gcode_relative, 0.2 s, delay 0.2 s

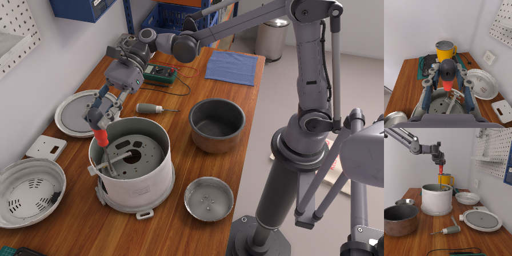R 503 226 357, 22 92 -33, 97 -23 1, 34. Camera 162 634 868, 18 -64 -75, -96 -27 0

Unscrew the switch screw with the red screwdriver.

G91 G1 X-0.2 Y-0.1 Z-4.4 A-0.1 B0.4 C-0.1 S0.1
